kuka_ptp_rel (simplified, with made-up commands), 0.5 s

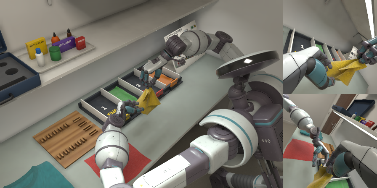R joints 130 34 -72 121 84 -64 28, 590 113 285, 7 14 -99, 44 88 15, 0, tips 22 50 153, 30 66 155, 6 62 153. L joints 113 82 -89 123 144 -26 18, 599 181 163, -25 -92 -31, -97 22 15, 32, tips 21 -32 153, 30 -84 154, 6 -84 155. Torso joints 310. Base. Camera -143 965 1131, 53 -57 -63, -72 -69 2

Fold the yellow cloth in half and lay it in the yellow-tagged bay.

R: GRIP(0.1)
L: GRIP(32.0)
